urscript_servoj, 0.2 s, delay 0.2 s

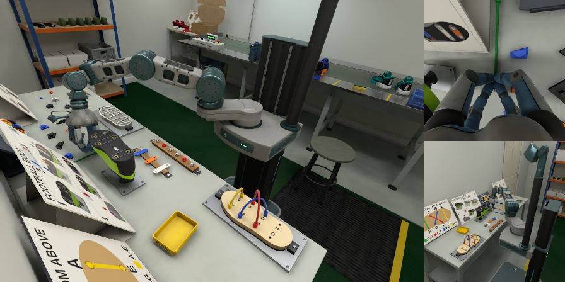R joints 36 12 70 43 -51 66 132, 626 -356 40, 16 30 -94, -64 -69 -33, 8, tips 0 -13 157, 14 0 158, 0 13 158, -14 0 158. Torso joints 584. Base. Camera 817 487 609, -62 -55 -57, -70 71 7
servoj([0.6205, 0.2053, 1.2190, 0.7440, -0.8920, 1.1497, 2.3088])
rq_move(243)
set_thumb([0.000, -0.013, 0.157])
set_index([0.014, 0.000, 0.158])
set_middle([0.000, 0.013, 0.158])
set_ring([-0.014, 0.000, 0.158])
set_torso([0.584])
set_base([0.000, 0.000, 0.0000])

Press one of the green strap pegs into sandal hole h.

servoj([0.5758, 0.2505, 1.2329, 0.7648, -0.8345, 1.1206, 2.2449])
set_thumb([0.000, -0.013, 0.158])
set_base([0.000, 0.000, -0.0001])
